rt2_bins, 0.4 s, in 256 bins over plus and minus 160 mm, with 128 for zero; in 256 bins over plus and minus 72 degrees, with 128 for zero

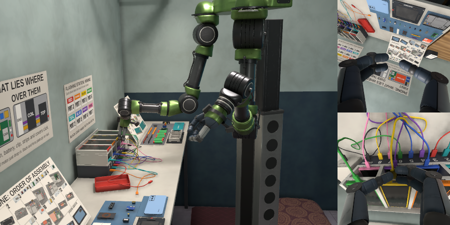R 517 -416 145, 15 -17 -97, 40 91 -9, 3, tips 0 -9 129, 12 11 131, -12 11 131. L 426 450 396, 56 -47 -68, 41 87 -26, 20, tips 0 19 129, 12 -18 130, -12 -18 131. Base. Camera 812 1474 735, -29 -93 -23, -95 30 -3

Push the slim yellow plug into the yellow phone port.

0 134 125 128 128 128 128 255 128 128 128 128 128 128 128 128 128 128 128 128 128 128 128 214 128 128 128 128 128 128 128 128 128 128 128 128
